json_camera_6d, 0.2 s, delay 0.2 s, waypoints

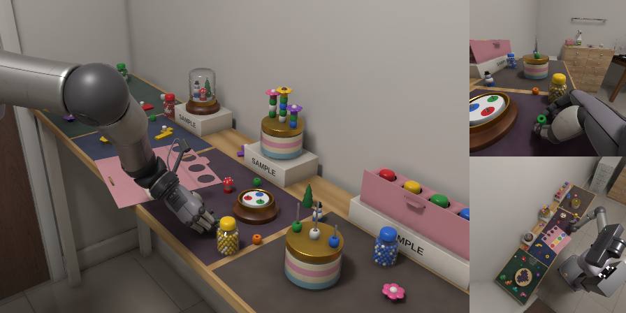R -35 133 1013, 66 51 55, 35 44 -83, 8, tips 13 24 104, 13 53 106, 5 36 62, -9 34 55. Base. Camera 609, 1 -88 -47
{"arm": {"position": [-0.035, 0.133, 1.013], "rotation": [0.670, -0.734, -0.114, 0.346, 0.445, -0.826], "gripper": 0.008, "thumb": [0.013, 0.024, 0.104], "index": [0.013, 0.053, 0.106], "middle": [0.005, 0.036, 0.062], "ring": [-0.009, 0.034, 0.055]}, "base": [0.000, 0.000, 0.000]}

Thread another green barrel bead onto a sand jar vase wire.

{"arm": {"position": [-0.034, 0.135, 1.015], "rotation": [0.669, -0.734, -0.114, 0.346, 0.444, -0.826], "gripper": 0.000, "thumb": [0.013, 0.033, 0.103], "index": [0.014, 0.043, 0.103], "middle": [0.005, 0.036, 0.060], "ring": [-0.009, 0.034, 0.054]}, "base": [0.000, 0.000, -0.001]}
